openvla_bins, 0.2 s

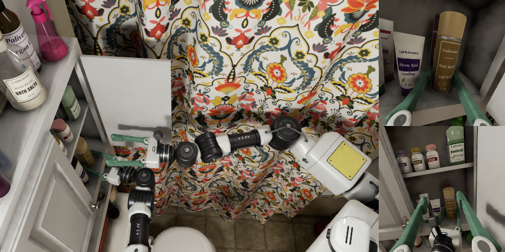R -258 81 1019, -100 -7 0, 6 -83 56, 80. L -398 128 1153, -94 -30 16, 33 -77 54, 44. Camera 2357, 4 -56 -83

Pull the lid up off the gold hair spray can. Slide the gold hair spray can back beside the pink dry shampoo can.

123 128 131 128 128 128 144 138 128 123 128 129 129 68
